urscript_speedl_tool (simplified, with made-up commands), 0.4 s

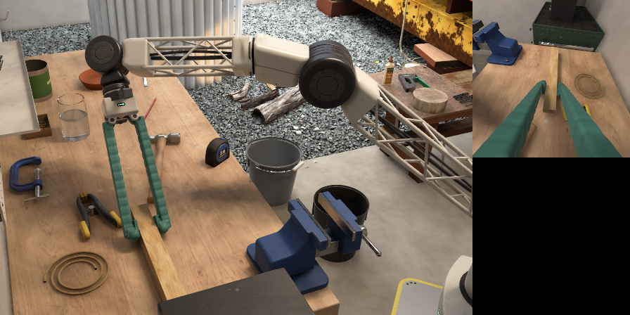R -187 836 974, 26 72 -65, -93 0 -37, 39. Camera 1749, 1 55 83, 100 -2 0

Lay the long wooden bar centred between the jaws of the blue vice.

speedl(in_tool([0.022, -0.007, -0.021, -0.02, -0.01, -0.02]), a=5)
rq_move(255)
